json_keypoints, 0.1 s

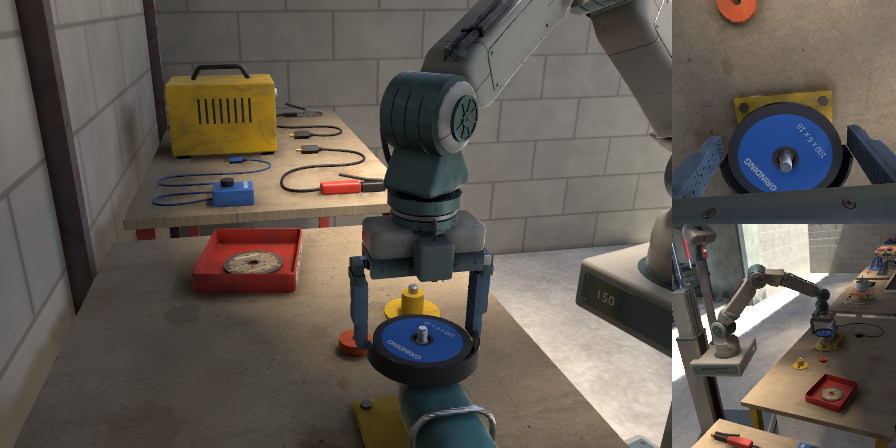R 618 57 106, -1 0 -100, -96 27 1, 110. Camera 918 487 424, -40 -84 -36, -90 43 -1
{"arm": {"points": [618.7, 56.6, 225.8, 680.6, 38.9, 105.5, 555.6, 74.5, 106.2]}}

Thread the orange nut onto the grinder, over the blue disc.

{"arm": {"points": [618.2, 55.7, 225.7, 680.3, 38.4, 105.4, 555.3, 74.0, 106.0]}}
